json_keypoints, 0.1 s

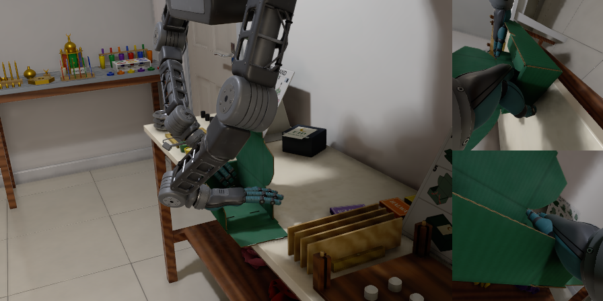R -5 -131 800, 49 -7 -87, 81 -34 48, 29, tips 56 104 74, 27 143 97, 5 153 102, -17 145 98. L 23 97 825, 56 9 -82, -1 100 10, 44, tips 16 -22 124, 21 -85 125, 4 -77 125, -13 -70 122. Base. Camera -488 -1181 1427, 35 87 -35, 92 -40 -5
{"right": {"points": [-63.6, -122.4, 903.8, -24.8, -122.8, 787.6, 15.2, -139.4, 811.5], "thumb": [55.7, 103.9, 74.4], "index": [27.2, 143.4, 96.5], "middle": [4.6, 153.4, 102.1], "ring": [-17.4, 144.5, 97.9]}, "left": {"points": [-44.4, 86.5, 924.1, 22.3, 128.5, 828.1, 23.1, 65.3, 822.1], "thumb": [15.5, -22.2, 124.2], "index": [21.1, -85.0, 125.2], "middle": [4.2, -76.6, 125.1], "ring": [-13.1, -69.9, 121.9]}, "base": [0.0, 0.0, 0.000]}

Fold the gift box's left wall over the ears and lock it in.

{"right": {"points": [-60.6, -122.3, 897.1, -18.2, -124.7, 783.6, 10.0, -136.2, 799.6], "thumb": [56.1, 103.3, 74.5], "index": [25.7, 126.5, 112.1], "middle": [4.7, 153.4, 102.0], "ring": [-17.1, 144.0, 97.9]}, "left": {"points": [-41.0, 88.3, 921.7, 24.5, 129.0, 824.9, 25.2, 68.6, 819.1], "thumb": [14.5, -25.2, 124.2], "index": [21.1, -85.1, 125.0], "middle": [4.3, -76.7, 125.0], "ring": [-12.0, -70.4, 121.8]}, "base": [0.0, -0.1, 0.000]}
